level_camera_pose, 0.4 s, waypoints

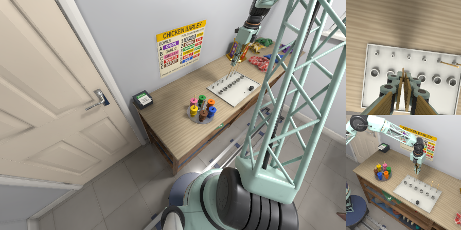R 485 503 867, 1 100 3, 78 -2 62, 4. Base. Camera 736, 0 81 58, 100 0 0
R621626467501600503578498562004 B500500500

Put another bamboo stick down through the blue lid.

R603620434500600500578500562000
